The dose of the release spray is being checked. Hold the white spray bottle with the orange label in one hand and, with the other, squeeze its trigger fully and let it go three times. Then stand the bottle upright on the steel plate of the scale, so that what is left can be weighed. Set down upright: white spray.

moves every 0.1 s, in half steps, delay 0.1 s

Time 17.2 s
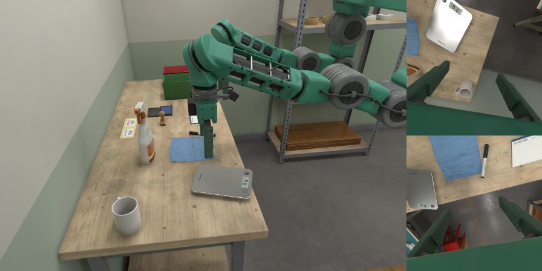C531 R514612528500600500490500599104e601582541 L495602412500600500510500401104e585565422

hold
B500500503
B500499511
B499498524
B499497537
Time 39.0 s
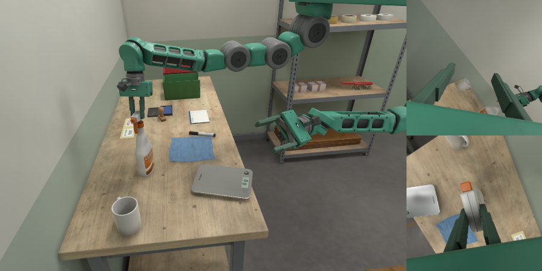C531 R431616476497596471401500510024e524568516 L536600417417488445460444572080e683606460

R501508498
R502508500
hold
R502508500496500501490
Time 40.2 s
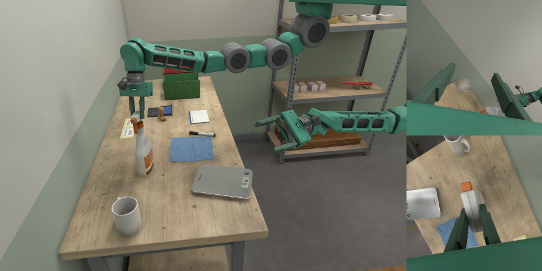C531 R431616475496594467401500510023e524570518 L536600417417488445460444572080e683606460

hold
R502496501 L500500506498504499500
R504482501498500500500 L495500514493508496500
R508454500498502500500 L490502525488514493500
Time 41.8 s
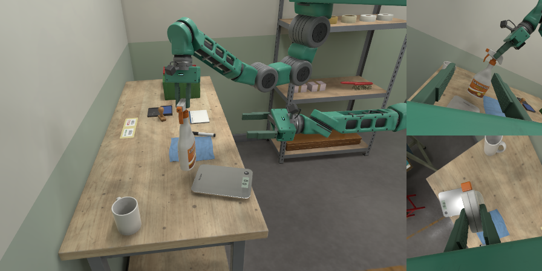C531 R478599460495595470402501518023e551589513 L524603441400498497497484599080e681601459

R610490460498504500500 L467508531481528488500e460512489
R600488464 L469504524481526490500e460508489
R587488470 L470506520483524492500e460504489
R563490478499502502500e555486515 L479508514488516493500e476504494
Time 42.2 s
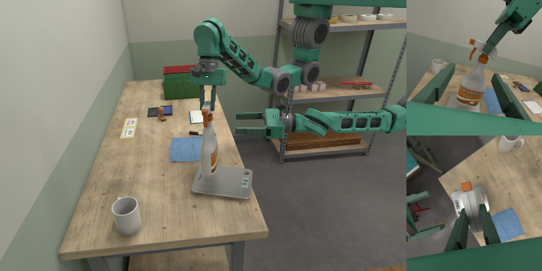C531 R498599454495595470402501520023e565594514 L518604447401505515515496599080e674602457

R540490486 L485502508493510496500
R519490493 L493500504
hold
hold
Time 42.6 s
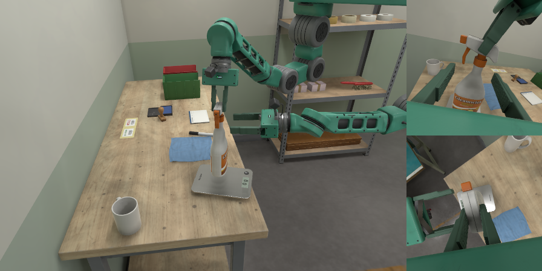C531 R505599451494595469402500521023e572593516 L515605449403509521521500598080e669603456

R500492500
hold
hold
L488498501
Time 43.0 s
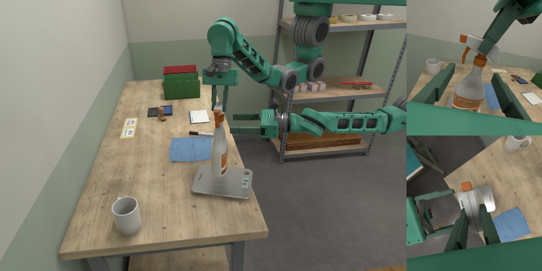C531 R506599451493595469402500521023e572593516 L515605449403509521521500598080e669603456

L474498504
L453498510
L441500513
L438502516
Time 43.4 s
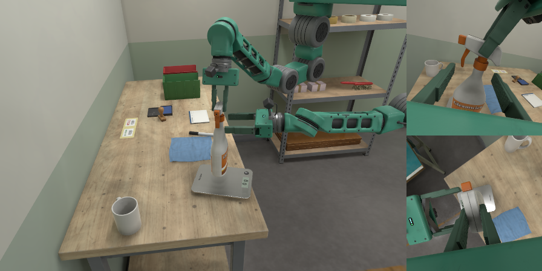C531 R506599451493595469402500521023e572593516 L509605450403509521521500598080e665602455

L446502514
L463502509
L477500506
L489502505
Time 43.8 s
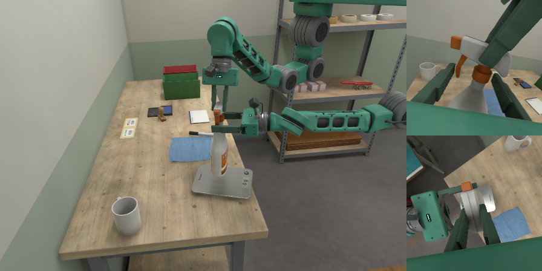C531 R506599451493595469402500521023e572593516 L500605452403508521521500598080e656600455

hold
hold
L500498498500500500462
hold
hold
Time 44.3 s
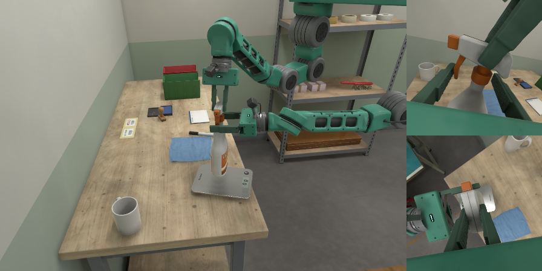C531 R506599451493595469402500521023e572593516 L499606453403509521521500598080e654600455

hold
hold
hold
hold
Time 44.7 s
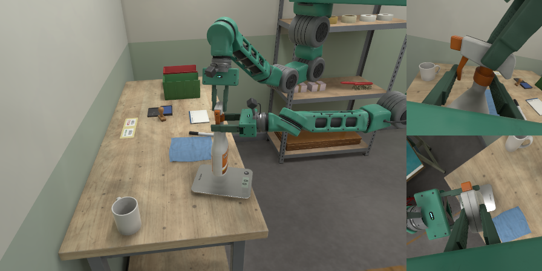C531 R506599451494595470402501520023e572592516 L499606452403509521521500598061e654600454

hold
hold
hold
hold
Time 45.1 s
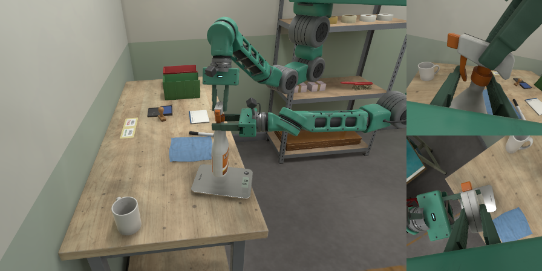C531 R506598451494595468402501520023e572593516 L499606453403509521521499598051e654600455

hold
hold
hold
hold
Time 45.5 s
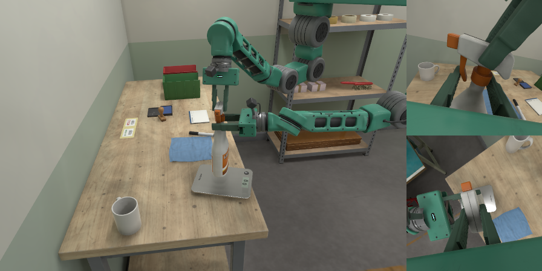C531 R506598451494595468402501520023e572593516 L499606453403509521521499598051e654600455

hold
L501498498498500500526
hold
hold
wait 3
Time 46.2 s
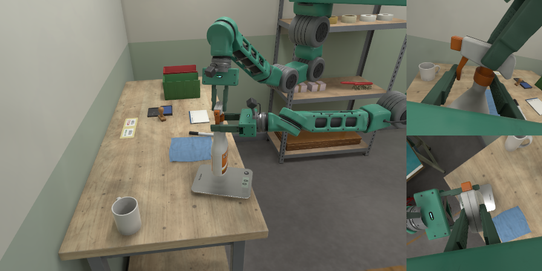C531 R506599451494595470402500521023e572592516 L499605452403509521521500598068e654600454

hold
hold
L498498500500500500465
hold
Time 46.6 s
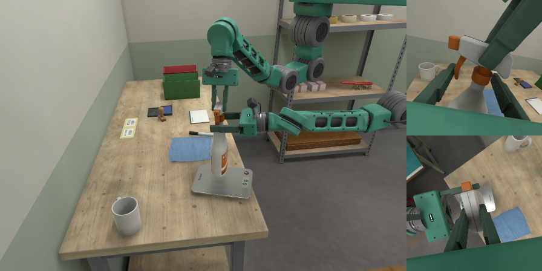C531 R506599451493595469402500521023e572593516 L499606452403509521521500598077e654600454

hold
L500500500
hold
hold
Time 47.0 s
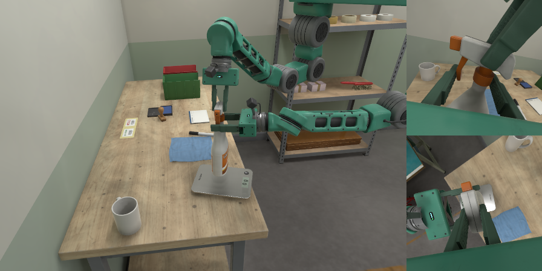C531 R506599451494595470402501520023e572592516 L499606452403509521521500598061e654600454

hold
hold
hold
hold
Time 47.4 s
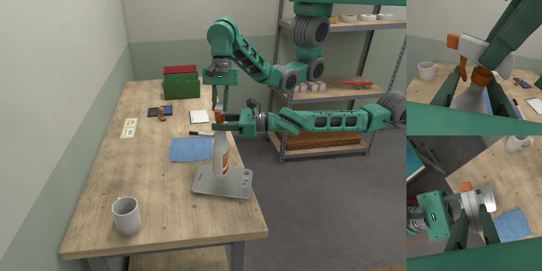C531 R506598451495595468402501520023e572593516 L499606453403509521521500598051e654600454

hold
hold
hold
hold
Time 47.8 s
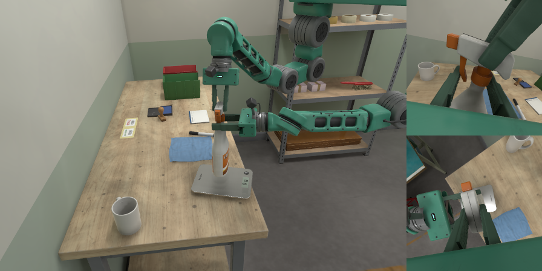C531 R506598451495595469402501520023e572593516 L499606453403509521521500598051e654600454

hold
hold
L501498498500500502526
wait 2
L502498501498500500500
hold
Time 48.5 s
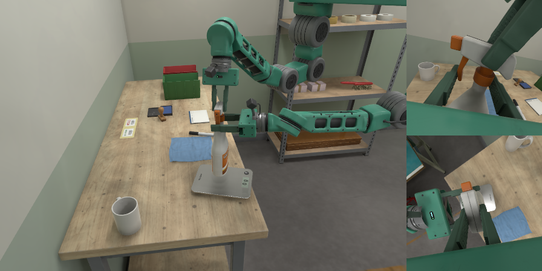C531 R506599452494595470402500521023e572592516 L499606452403509521521499598064e654600454

hold
hold
L498498499500500500465
hold
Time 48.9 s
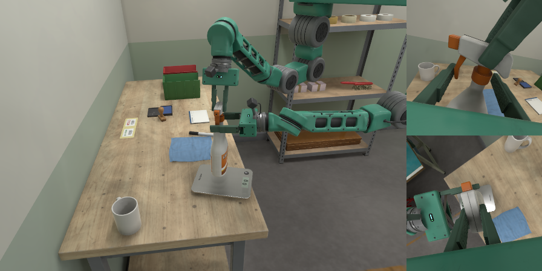C531 R506599451493595469402500521023e572593516 L499606453403509521521500598077e654600454

hold
hold
hold
hold
hold
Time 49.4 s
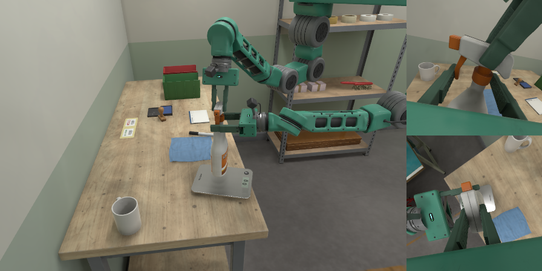C531 R506599451494595469402500520023e572593516 L499606452403509521521500598068e654600454

hold
L502498501
hold
hold
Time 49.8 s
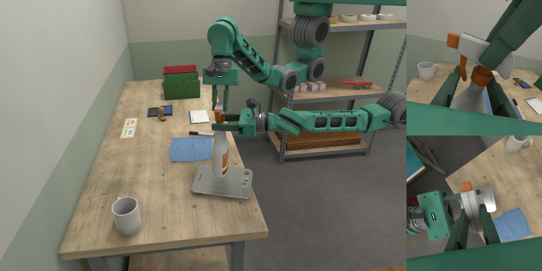C531 R506598451494595468402501520023e572593516 L499606453403509521521499598051e654600454

hold
hold
hold
hold
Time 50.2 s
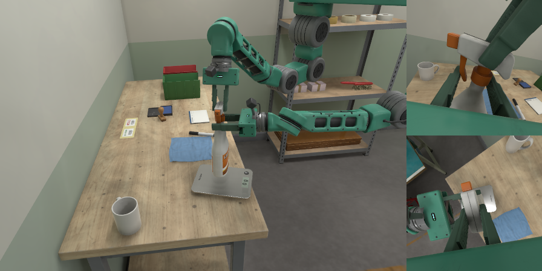C531 R506598451494595468402501520023e572593516 L499606453403509521521499598050e654600454

hold
L500500500500500500500
hold
hold
L500498498
L500500500500500500500
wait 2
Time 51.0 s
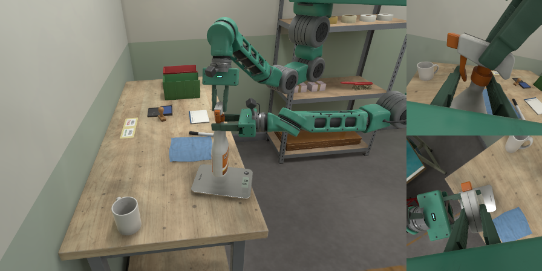C531 R506599451494595469402501521023e572593516 L499606453403509522522499598050e654600454

hold
hold
L500498498500500500527
hold
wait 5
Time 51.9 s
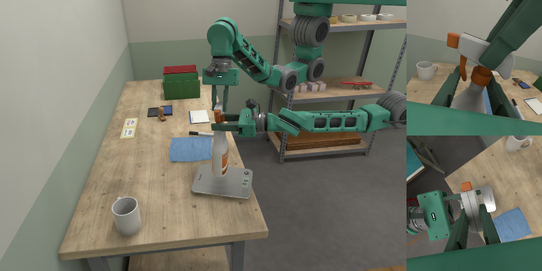C531 R506599451494595469402501521023e572593516 L499606453403509522522498598050e653600454

hold
hold
hold
hold
